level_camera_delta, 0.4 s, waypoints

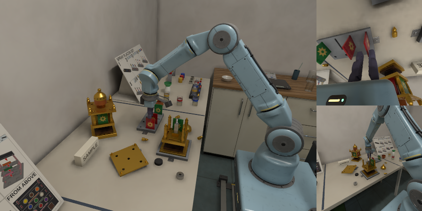R -22 499 855, 0 100 0, -26 0 -96, 14. Base. Camera 590, 2 46 89, 100 -3 0

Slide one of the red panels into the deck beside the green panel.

R501528501500501500496 B500500500
